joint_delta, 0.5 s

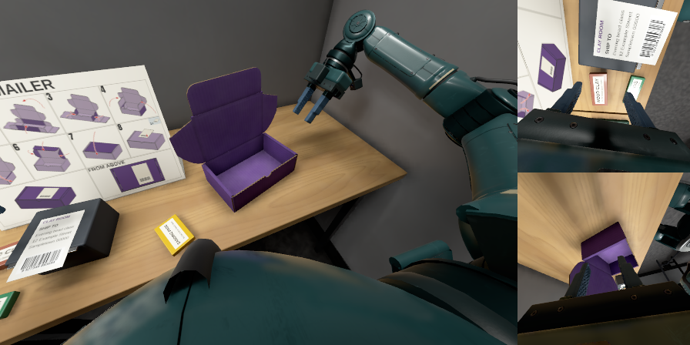R joints 86 54 -70 76 119 -98 -67, 500 -269 152, -12 56 -82, -99 -11 6, 50. L joints 117 85 -103 116 -85 101 -62, 359 406 118, 3 4 -100, -100 6 -2, 76. Torso joints 322. Base. Head -16 48. Camera 105 -22 398, 65 -19 -74, -28 -96 0

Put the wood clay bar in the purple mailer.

R496450519392521395315500 L463538494407477477520500 B500500500
